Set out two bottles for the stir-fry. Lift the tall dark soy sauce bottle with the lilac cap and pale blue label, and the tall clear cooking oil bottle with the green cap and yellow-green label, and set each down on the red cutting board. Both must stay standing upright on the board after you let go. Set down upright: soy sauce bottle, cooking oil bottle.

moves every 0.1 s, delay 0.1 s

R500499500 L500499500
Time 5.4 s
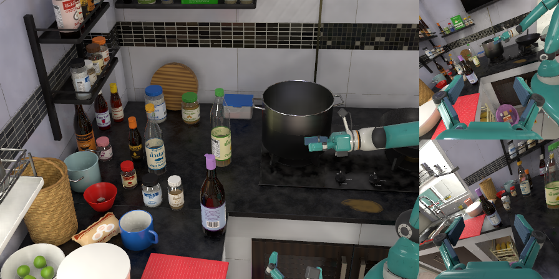C534 R570742592400507502505541591096e672707543 L542732459513507599592536486096e604716413

R500497500 L500497500
R500492500e500493500 L500492500e500493500
R501485500e499485500 L501485500e500485500
R501479500e499479500 L501479500e500479500
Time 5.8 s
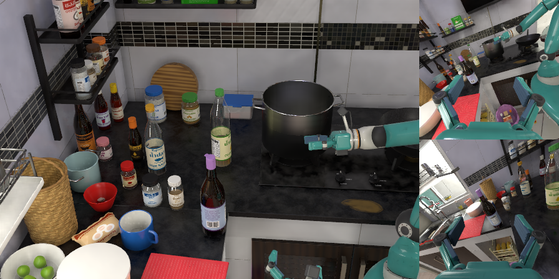C534 R569739592400507502505541591096e672707543 L541730459513507599592536486096e604715413

R501474500e501479499 L501474500e500478500
R500472500e502479499 L500473500e501478500
R500474500e501479499 L500474500e500479500
R500477500e500479500 L500477500e500479500
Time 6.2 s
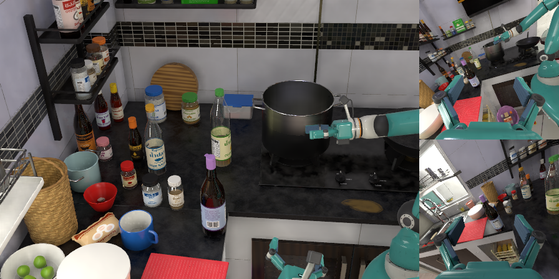C534 R570729592400507502505541591096e672698542 L542719459513507599592536486096e605706413

R500478500e500479500 L500478500e500479500
R501479500e499479500 L501479500e500479500
R501479500e499479500 L501479500e500479500
R500478500e500479500 L500478500e500479500
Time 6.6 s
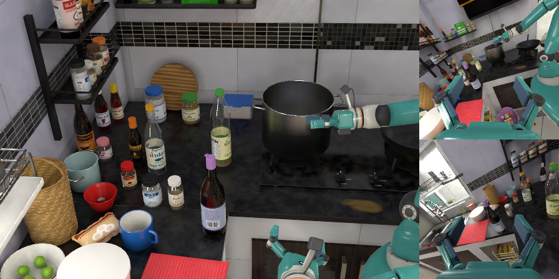C534 R570720592400507502505541591096e673689542 L542710459513507599592536485096e605697413

R500478500e500479500 L500478500e500479500
R500479500e499479500 L500479500e500479500
R501479500e500479500 L501478500e500479500
R501480500e499479500 L500480500e500479500
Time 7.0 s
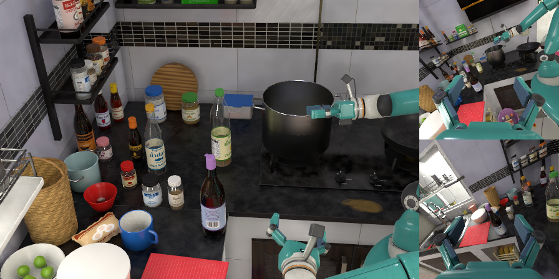C534 R570711592400507502505541591096e672680542 L542701459513507599592536486096e605688413

R500485500e497478502 L500485500e499480499
R500492500e497486502 L500492500e499488499
L500497500
hold
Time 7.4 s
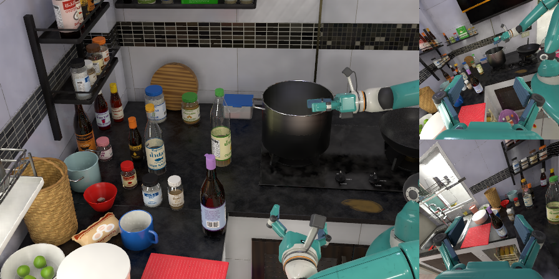C534 R570706592400507502505541591096e672671543 L542696460513507599592536486096e604680413

hold
hold
R490502498502498497500
R479508495504497493500
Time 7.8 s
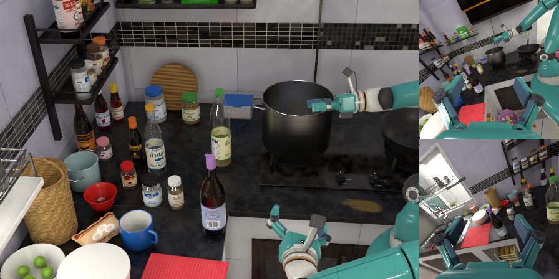C534 R569706592400508502505541591096e672672543 L542696459513507599592536486096e604680413

R469513493506495489500
R464516492507494487500
R461517492508494486500
R460517492509494486500
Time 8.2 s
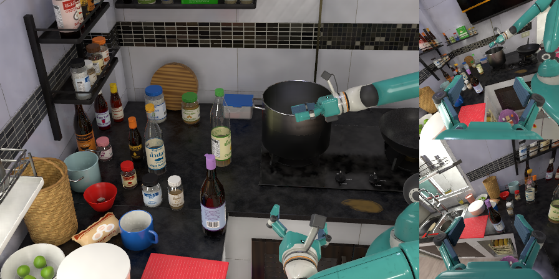C534 R555712589403524495503532595096e670672555 L542696459513507599592536486096e604680413

R460517491509494486500
R460517491508494486500
R461516492508494486500
R462516493508494486500
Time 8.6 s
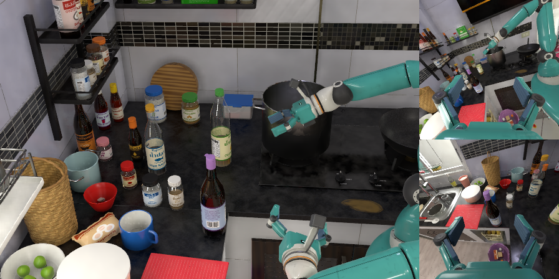C534 R538720585411544491500519598096e657673568 L542696459513507599592536486096e604680413

R462517493508494487500
R461518492508494487500
R461520492508494486500
R463521493508494486500
